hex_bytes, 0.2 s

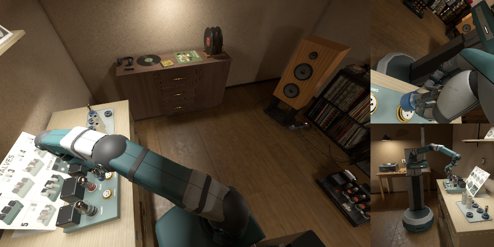R -402 677 299, -3 99 -15, 99 1 -16, 27, tips 15 24 124, 21 66 126, 4 67 126. Base. Camera 1704, 0 75 66, 100 0 0

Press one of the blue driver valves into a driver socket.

8118067FA800800800DE380080080080080080080080080076B7FF829
